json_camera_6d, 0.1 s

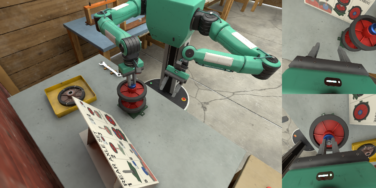R -47 -60 829, -1 68 73, -84 39 -37, 18. L 137 -14 830, -42 87 26, -75 -49 44, 64. Base. Camera 764, 2 -68 -73
{"right": {"position": [-0.047, -0.060, 0.829], "rotation": [0.536, 0.623, -0.569, -0.844, 0.385, -0.373], "gripper": 0.018}, "left": {"position": [0.137, -0.014, 0.830], "rotation": [-0.509, 0.006, -0.861, -0.749, -0.495, 0.440], "gripper": 0.064}, "base": [0.000, 0.000, 0.000]}

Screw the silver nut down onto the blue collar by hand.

{"right": {"position": [-0.047, -0.060, 0.829], "rotation": [0.086, 0.731, -0.678, -0.996, 0.054, -0.068], "gripper": 0.000}, "left": {"position": [0.137, -0.015, 0.830], "rotation": [-0.509, 0.006, -0.861, -0.749, -0.495, 0.440], "gripper": 0.064}, "base": [0.000, 0.000, 0.000]}
